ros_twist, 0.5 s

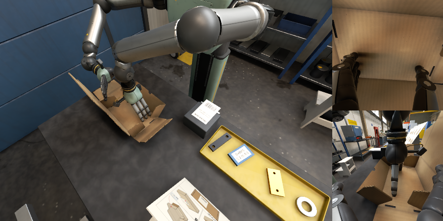R 494 -125 101, -16 98 -15, 99 16 3, 126, tips 0 -102 125, 23 101 129, 0 100 130, -23 105 126. L 510 -19 17, 1 0 -100, -4 -100 0, 126, tips 0 75 145, 23 -74 147, 0 -74 147, -23 -74 147. Base. Camera 707 421 632, -38 -42 -82, -69 72 -5

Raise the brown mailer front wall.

right_twist: {linear: {x: -0.006, y: 0.010, z: -0.068}, angular: {x: -0.35, y: -0.65, z: -0.08}}
right_gripper: {position: 0.126}
right_thumb: {thumb_x: 0.000, thumb_y: 0.000, thumb_z: 0.000}
right_index: {index_x: 0.000, index_y: 0.000, index_z: 0.000}
right_middle: {middle_x: 0.000, middle_y: 0.000, middle_z: 0.000}
right_ring: {ring_x: 0.000, ring_y: -0.005, ring_z: 0.004}
left_twist: {linear: {x: 0.000, y: 0.000, z: 0.000}, angular: {x: 0.00, y: 0.00, z: 0.00}}
left_gripper: {position: 0.116}
left_thumb: {thumb_x: 0.000, thumb_y: 0.000, thumb_z: 0.000}
left_index: {index_x: 0.000, index_y: 0.000, index_z: 0.000}
left_middle: {middle_x: 0.000, middle_y: 0.000, middle_z: 0.000}
left_ring: {ring_x: 0.000, ring_y: 0.000, ring_z: 0.000}
cmd_vel: {linear: {x: 0.000, y: 0.000}, angular: {z: 0.000}}
